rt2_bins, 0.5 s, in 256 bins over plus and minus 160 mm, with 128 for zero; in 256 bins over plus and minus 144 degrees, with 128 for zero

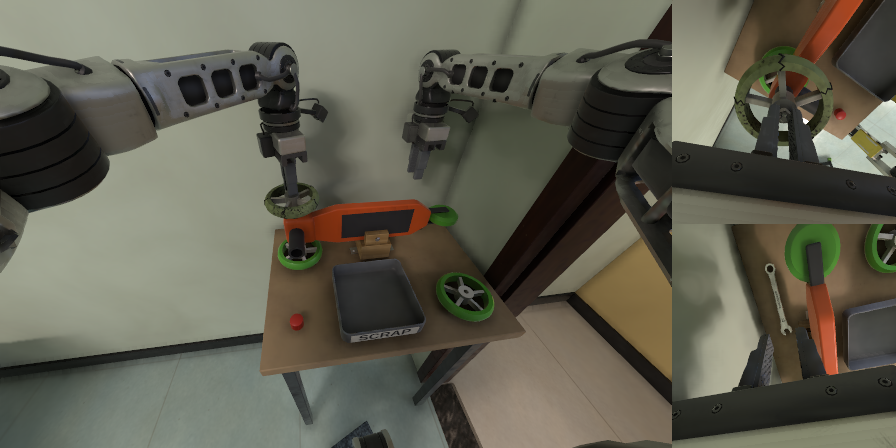R 587 -312 209, 0 0 -100, -100 6 0, 27. L 550 -4 222, 0 0 -100, -96 -27 0, 12. Base. Head -11 40. Camera 123 -16 468, 75 -15 -64, -20 -98 0

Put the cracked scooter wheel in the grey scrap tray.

0 128 128 128 128 128 128 190 128 128 127 128 128 101 192 128 128 128 128 128
